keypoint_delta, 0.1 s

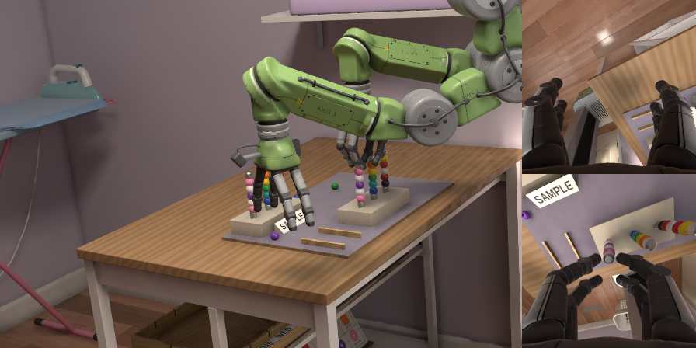R 176 522 1899, 0 100 -1, 80 1 60, 20, tips 18 -18 146, 18 18 146, -18 18 146, -18 -18 146. L -14 520 1580, 1 100 0, -43 0 90, 126, tips 18 74 147, 18 -74 147, -18 -74 147, -18 74 147. Base. Camera 676, -3 27 96, 99 11 0

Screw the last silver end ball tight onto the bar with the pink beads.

R505503507514499484487499517t500501500i500500500m500500500r500500500 L500500500500499500500500500 B500500500
